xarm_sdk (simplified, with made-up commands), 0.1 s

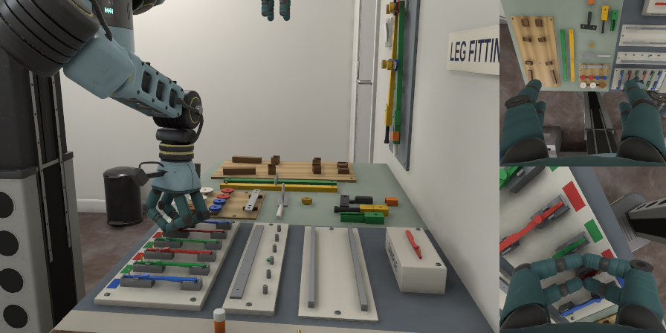R 278 -185 10, -4 -7 -100, -85 53 0, 0, tips 19 -7 108, 19 6 109, -19 8 109, -19 -8 109. L 434 125 409, 0 0 -100, 0 -100 0, 112, tips 19 66 131, 19 -66 131, -19 -66 131, -19 66 131. Base. Camera 515 -957 316, -13 97 -23, 99 13 -1
right.set_servo_cartesian([277.5, -185.0, 10.4, -179.8, -4.9, -122.2])
right.set_gripper_position(0)
right.move_thumb(18.6, -7.0, 108.4)
right.move_index(18.6, 6.3, 108.6)
right.move_middle(-18.6, 7.9, 109.0)
right.move_ring(-18.6, -7.8, 109.1)
left.set_servo_cartesian([434.2, 125.3, 408.9, -179.9, 0.1, 0.0])
left.set_gripper_position(850)
left.move_thumb(18.6, 66.1, 131.0)
left.move_index(18.6, -66.1, 131.0)
left.move_middle(-18.6, -66.1, 131.0)
left.move_ring(-18.6, 66.1, 131.0)
base.move(0.0, 0.0, 0.0)

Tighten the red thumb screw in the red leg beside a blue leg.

right.set_servo_cartesian([270.0, -176.8, 10.0, -179.8, -5.0, -154.7])
right.move_thumb(18.6, -6.6, 108.2)
right.move_index(18.6, 5.7, 108.3)
right.move_middle(-18.6, 6.1, 108.0)
right.move_ring(-18.6, -6.1, 108.2)
left.set_servo_cartesian([434.0, 125.2, 409.0, -179.9, 0.1, 0.0])
base.move(-0.1, 0.0, 0.0)
